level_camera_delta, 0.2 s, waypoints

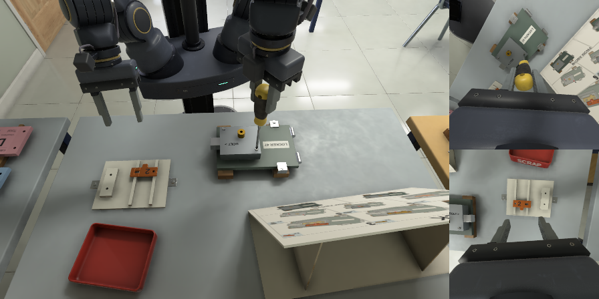R -238 420 390, 6 93 -37, -99 0 -17, 60. L 72 350 368, 2 100 2, 62 0 -79, 33. Base. Camera 582, -1 82 58, 100 2 0

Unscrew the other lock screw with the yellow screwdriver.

R500500500 L501503499501436500490 B500500500
